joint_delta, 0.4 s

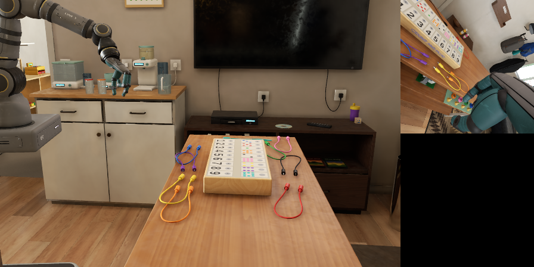R joints 3 5 0 110 -43 47 52, 474 -109 272, -16 -22 -96, 82 -57 -1, 17, tips 13 18 104, 13 59 105, 6 37 63. Torso joints 579. Base. Camera 691 -1359 465, 4 96 -26, 100 -4 0

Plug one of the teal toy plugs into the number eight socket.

R444700496400424627727499t500501500i499500500m499500500
